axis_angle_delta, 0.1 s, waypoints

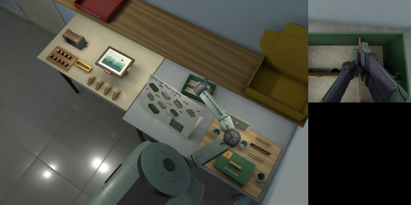R 834 218 63, 54 12 -83, 21 -98 0, 2. Base. Camera 39 -130 1763, 25 30 -92, 65 -76 -7

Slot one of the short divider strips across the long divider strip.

position: -0.1 0.0 -0.9; gripper: 0.0
base: 0.0 0.0 0.0
